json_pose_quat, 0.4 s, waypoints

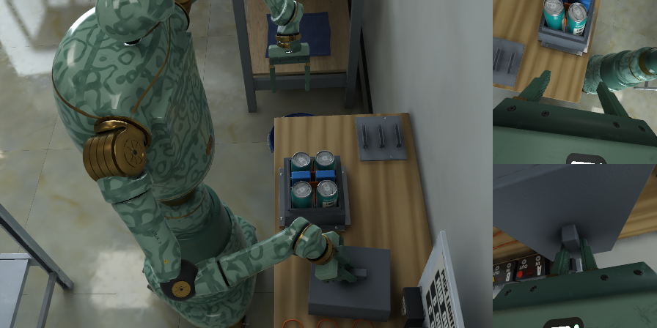R 542 -263 100, 57 1 -82, -2 100 -1, 20. L 336 236 215, 8 -53 -84, -99 -15 0, 84. Base. Camera 500 -828 1397, -17 55 -82, 98 16 -10
{"right": {"position": [0.542, -0.263, 0.100], "rotation": [0.299, -0.012, 0.954, 0.001], "gripper": 0.020}, "left": {"position": [0.336, 0.236, 0.215], "rotation": [0.181, 0.728, -0.626, 0.214], "gripper": 0.084}, "base": [0.000, 0.000, 0.000]}

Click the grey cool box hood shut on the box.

{"right": {"position": [0.543, -0.263, 0.108], "rotation": [0.301, -0.016, 0.953, 0.006], "gripper": 0.000}, "left": {"rotation": [0.180, 0.728, -0.628, 0.208]}}
